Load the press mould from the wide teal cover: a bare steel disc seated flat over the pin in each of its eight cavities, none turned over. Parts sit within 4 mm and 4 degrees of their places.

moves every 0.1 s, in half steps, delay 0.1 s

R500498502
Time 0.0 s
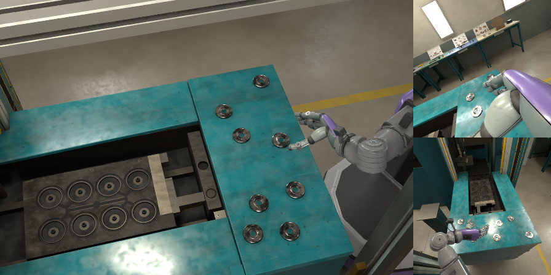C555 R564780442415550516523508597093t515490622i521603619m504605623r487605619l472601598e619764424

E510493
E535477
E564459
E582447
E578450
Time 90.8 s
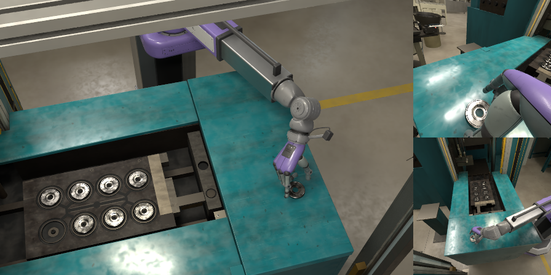C555 R571829427532588466424503435047t515502622i515593622m506536587r491532579l482532570e559788486

hold
hold
hold
R496496501
R494496501
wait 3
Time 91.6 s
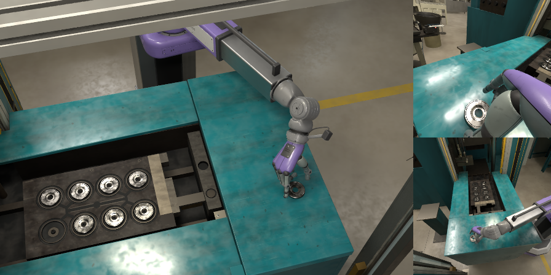C555 R570829427532588466424503435047t515502622i515593622m506536587r491532579l482532570e559788486

R498508502t500502499i500497500
R498518502t500505496i500495497
R498524500498498500500t500504496i500495495
R500522498t500504494i500495492
R500516498t500503495i500496493
R502510498t500503495i500496493
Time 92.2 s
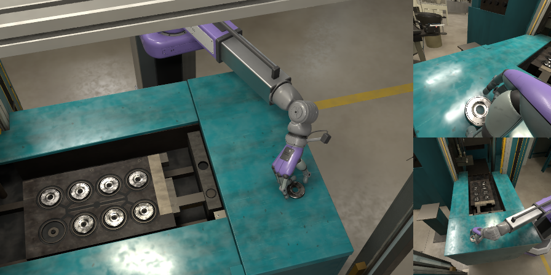C555 R571834427533588466425502434038t516508616i515585615m506536587r491532579l482532570e559793486

R501508496t500506492i501496493
R501508496t500506493i501496493
R501506496t500506495i501495495
Rt499500500i499499500
Rt499503501i500495501m500499499r500499498l501500499
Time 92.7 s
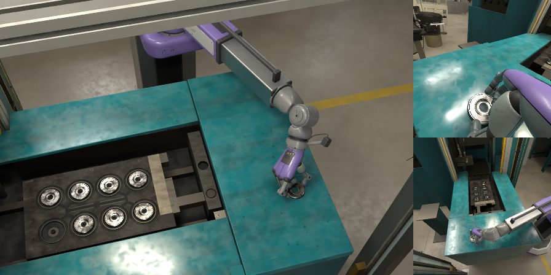C555 R572836426533588466425502434028t517515607i516580606m506536587r491532579l482532570e559794485

R498496502t499503501m500499497r500499496l501500498
Rt500505499i501495498m500499496l501500497
R498494502t500505498m500499497r500499496
R492484500m500499498
R480468498500502500500t500505498
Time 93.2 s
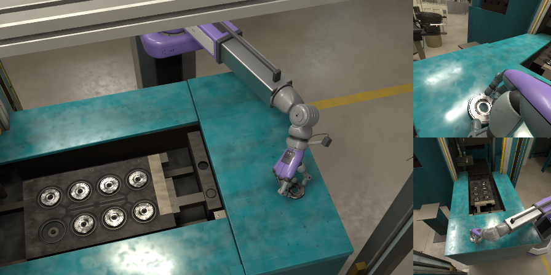C555 R571835426532588466425502434026t516516608i516578606m506535583r491530575l482532567e559793485

R454454493t500506499i501495498m500499498r500500497l501500499
R429448488500504500500t500507499i501493498
R403456485500508500500
R389470483500512500500t501508498i501492498m500500498r500499497l501500499
R379484481500512500500
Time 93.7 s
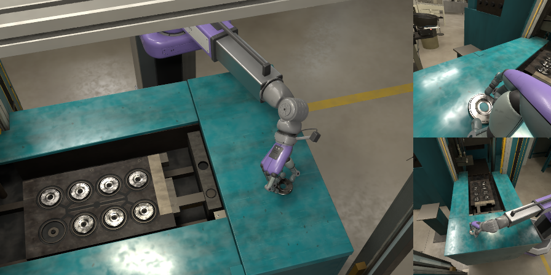C555 R556825423531588465422502437025t516516608i516579606m506534581r492530573l483532565e544784482

R380492479500512500500t500510498i501490497m500500498r500499497l501500499
R379496481500512500500
R379496481500512500500t500511497i501489496m500499498r500500497l501500499
R379496481500512502500t501512497i502488496r500500497
R379496481500514502500t501513496i502487496m501499498r500500497l501500499
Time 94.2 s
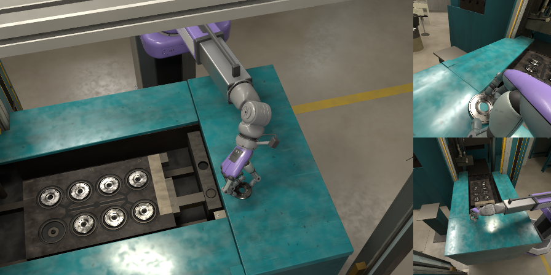C555 R525824418528588462416503445025t516516608i516579605m506534578r492529571l483531563e521784478

R381498481500512500500
R381498481498512500500t500514496i502486496m500500498r500500497l501500499
R379498481498512502500t500515496i502485495m500500498r500500497
R379498481500512502500
R381498481500512500500t500516495i503483494m500500498r499500497l501500499
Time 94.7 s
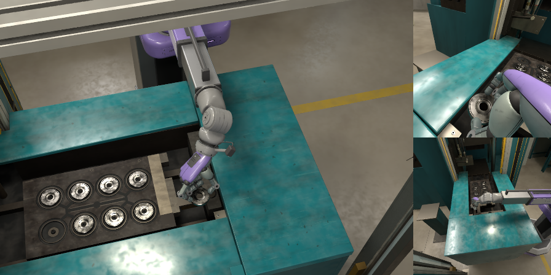C555 R494824413523588459411502454024t517517608i516579606m507533575r492529568l483531561e498784473

R381496481500514500500t501517495m500500498
R381496481500514500500t501518494i503482493m500500498r500500497l500500499
R381496481500512502500
R381498481500512502500t501519493i503481492m500500498r500500497l501500499
R381498481500512502500
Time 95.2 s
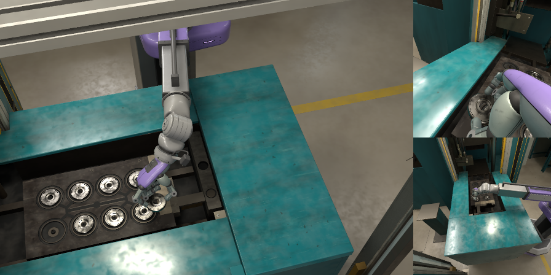C555 R461823407518588457406503465024t517517608i516579606m507533572r492529566l483531559e476784466

R381498481500512500500t500520493i503479492m500500498r499500497l501500499
R381498481498512500500
R381496481498512502500
R381496481500512502500
R381498481500514500500
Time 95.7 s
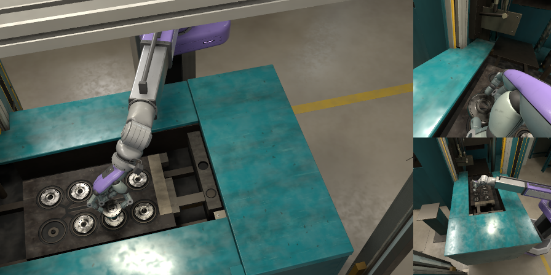C555 R433823402514588455404502474024t517517608i516579606m507533571r492529564l483531557e452783459

R382502479500514500500
R385512482500512502500
R389524483500512502500
R403542485498510502500
R423554487498508500500
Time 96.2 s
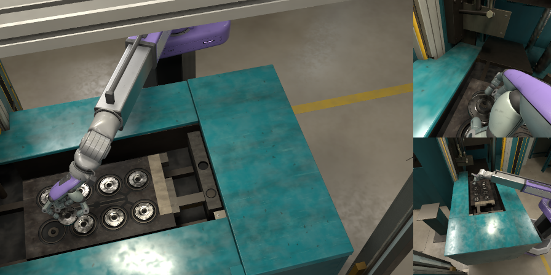C555 R403827397510588454401503484024t517517608i516579606m507533571r492529564l483531557e430788451

R451552492
R474542497
R491522502500500502500
hold
hold
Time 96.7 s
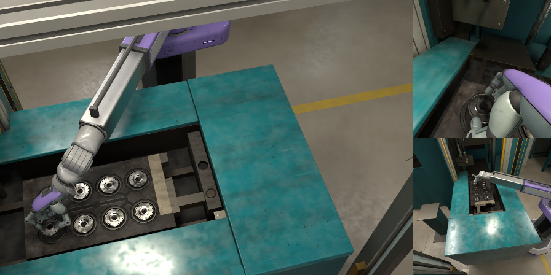C555 R394838395509588454401502487024t517517608i516579606m507533571r492529564l483531557e424796450

Rt500520491m500499499
hold
hold
hold
R504496503
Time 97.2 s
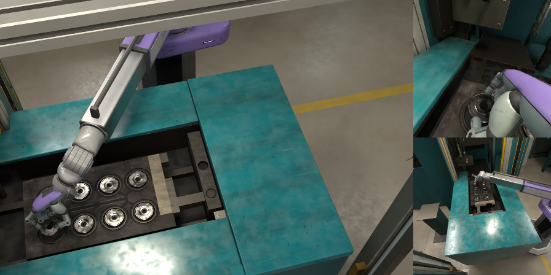C555 R394838395508588454401502487023t518518608i516580606m507532570r492529564l483531557e424796450

hold
Rt498519492
R500498502
hold
hold
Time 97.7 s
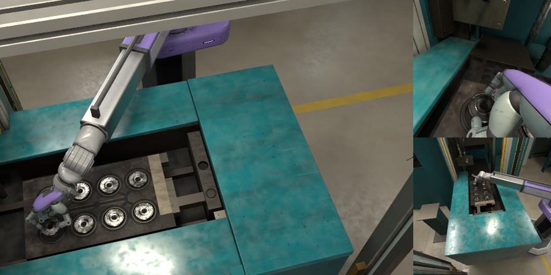C555 R395838395508588454401502487023t516518608i516580606m507532570r492529564l483531557e425796450

R502508502
R502516500
R502522500
R500522500
R500520502
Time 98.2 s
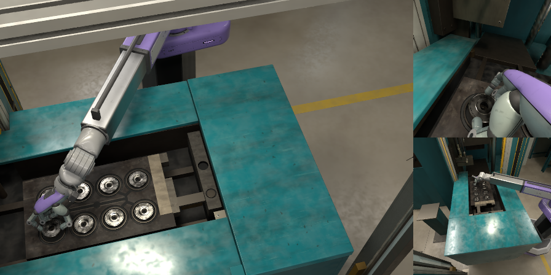C555 R395842395508588454401502487023t516518608i516580606m507532570r492529564l483531557e425800450

R500514502
R500510502
R500506502
hold
hold
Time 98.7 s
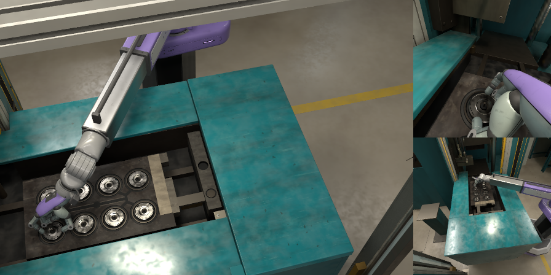C555 R395845395508588453401502487023t516518608i516580606m507532570r492529564l483531557e425802450

R500498502t500514494i503483494r500500499
R501494506t500505499i501494499l501500500
R500484508t500499500i500500501r499500500l499500500
R498472510i500501501r499500500l500500501
R498454508i499502502l501500500
R503436507t499495502i499504505m500501505r500500503l501500502
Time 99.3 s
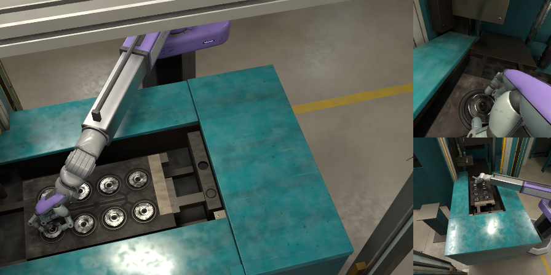C555 R395840397508588454401502487024t516517608i516581608m507532570r492529564l482531557e425798451

R510416510t498492506i499506509m500502509l500500508
R519404520500502500500t499489511i500508512m500503510r500502509l500500506
R534404537t499490511i500509509m499503509l500501508
R549416550t501494507m499502507r500501505
R563434563t502496503i500502501m500501506r500501503l500502504
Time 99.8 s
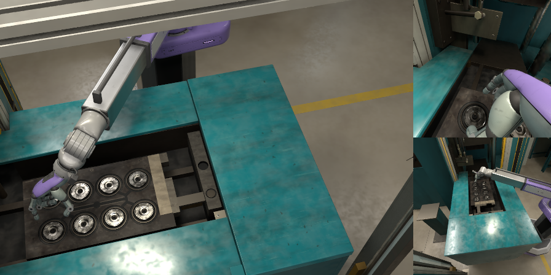C555 R401818403508588453401502488046t515504621i515593621m506536583r492530574l482531566e431779457

R571452573500502500500r500501503l500501502
R575466578r500501503l500501502
R578474580t498499500
R578476580t498500500l501500503
R578478580502502498500
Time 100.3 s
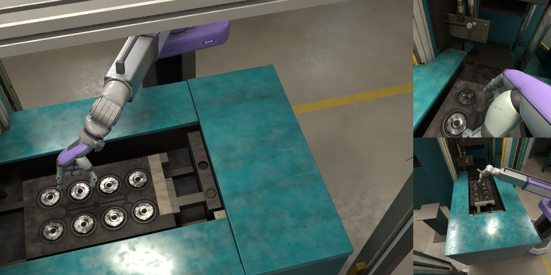C555 R418810420507588453401502489048t516502622i515593621m507536586r492531578l482532569e448772476

R578478580l500500501
R578478580
R578478580
R576478580
R573480575
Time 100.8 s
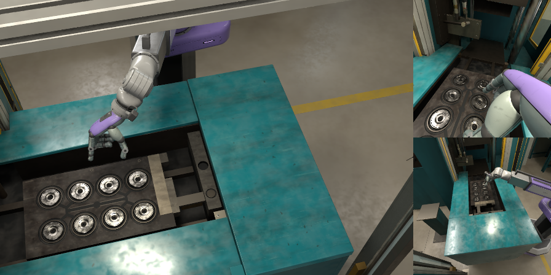C555 R440803442507588453401502490047t515502622i515593621m507536586r492531578l482532570e465768496

R568482568500502500500
R554486555
R537490540
R521494520
hold
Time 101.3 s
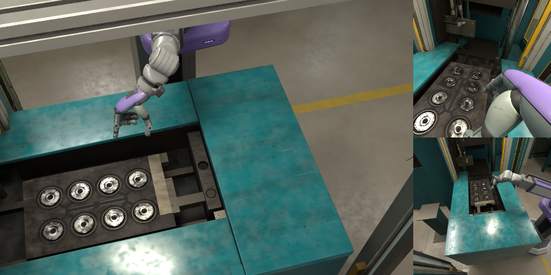C555 R452800454506588453400502491047t515502622i515593621m507536586r492531578l482532570e475766508

hold
hold
hold
hold
R498500502
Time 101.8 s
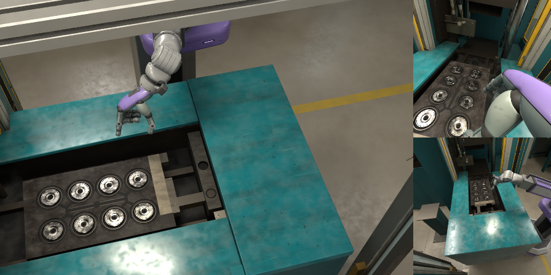C555 R452800454506588453400502491047t515502622i515593621m507536586r492531578l482532570e475766507

hold
hold
R500500500
hold
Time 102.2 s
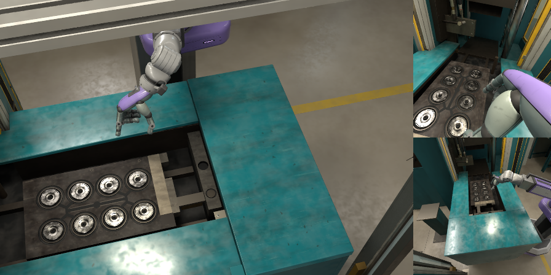C555 R452800454506588453400502491047t515502622i515593621m507536586r492531578l482532570e475766507

hold
hold
hold
hold
hold
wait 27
done
